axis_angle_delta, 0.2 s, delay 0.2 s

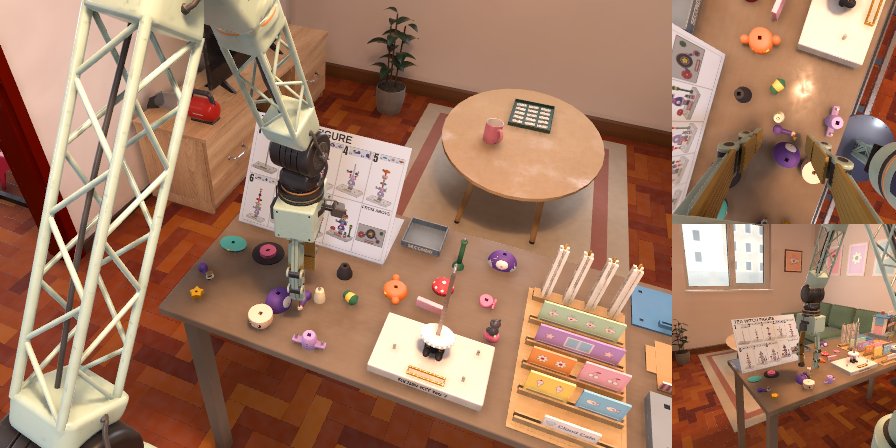R 597 -66 92, 0 0 -100, -98 -18 0, 83. Camera -125 -415 956, 70 27 -66, 38 -92 3

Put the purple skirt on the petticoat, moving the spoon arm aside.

position: 0.0 -0.1 -5.1; rotation: 0.01 0.13 -0.99 0.5
